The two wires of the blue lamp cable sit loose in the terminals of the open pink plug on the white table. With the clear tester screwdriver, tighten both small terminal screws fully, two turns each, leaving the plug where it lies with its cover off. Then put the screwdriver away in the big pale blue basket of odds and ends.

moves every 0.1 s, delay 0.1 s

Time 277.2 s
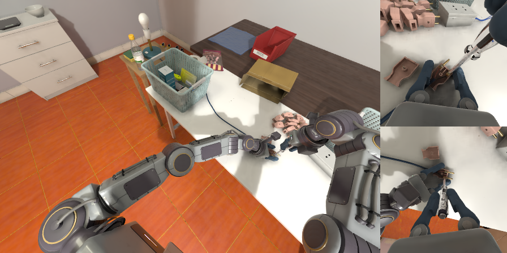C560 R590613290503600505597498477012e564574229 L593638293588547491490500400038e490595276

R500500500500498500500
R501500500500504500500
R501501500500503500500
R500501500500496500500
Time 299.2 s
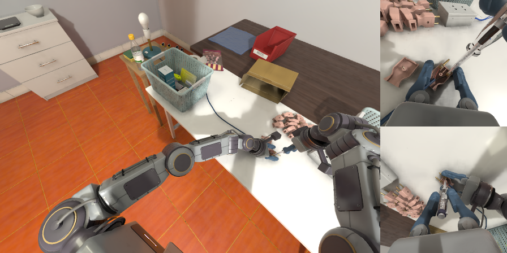C560 R592614289503600506404505473012e557558226 L593637293588547491490500401038e490595276

R496502500498499508500
R495502500498499510500
R495502501497499512500
R495502501497499512500
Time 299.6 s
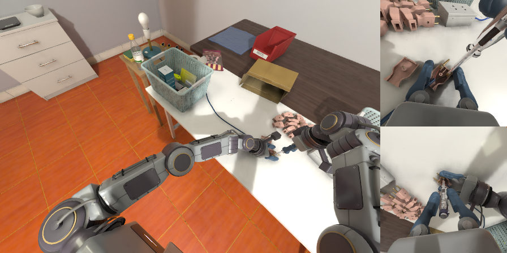C560 R591613289497600504404498473012e560561227 L593637293588547491490500401038e489595276

R496502501497499511500
R497502499498499509500
R498501499
hold
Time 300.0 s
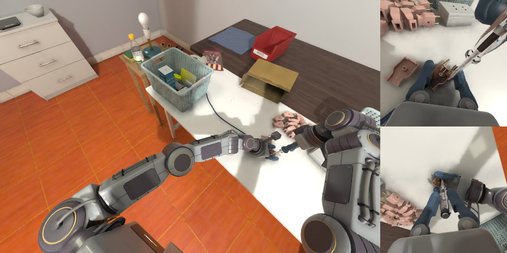C560 R590614289484599500405485472012e563574230 L593637293588547491490500400038e490595276

R499500500
hold
hold
R500497500500499500500
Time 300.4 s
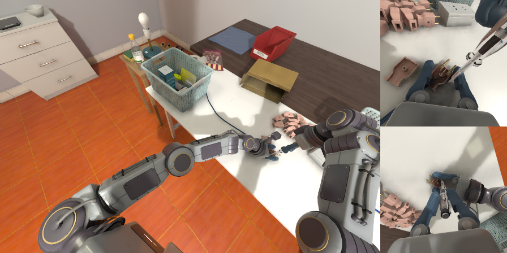C560 R590614289483598500405483472012e563576230 L593637293588547492490500400038e490595276

R500495500500498499500
R500495500500496497500e498493500
R501497500500494495500e498485498
R501498500500492493500
